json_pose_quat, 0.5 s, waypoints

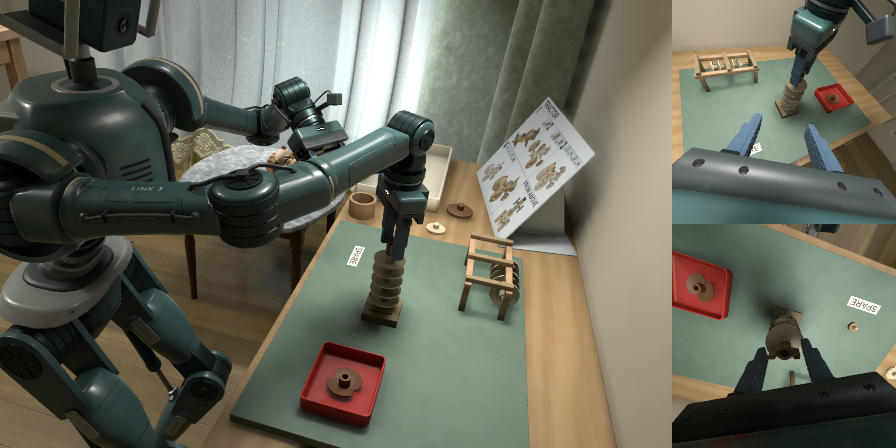R 558 -2 1027, -1 -1 -100, -36 93 -1, 46. L 447 132 1074, 60 -54 -59, -66 -75 1, 60. Base. Camera 520 -787 1527, -7 85 -51, 99 13 7
{"right": {"position": [0.558, -0.002, 1.027], "rotation": [0.004, 0.186, -0.983, 0.006], "gripper": 0.046}, "left": {"position": [0.447, 0.132, 1.074], "rotation": [0.164, 0.835, -0.313, 0.422], "gripper": 0.060}, "base": [0.000, 0.000, 0.000]}

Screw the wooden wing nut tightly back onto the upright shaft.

{"right": {"rotation": [0.006, 0.646, -0.763, 0.004]}}
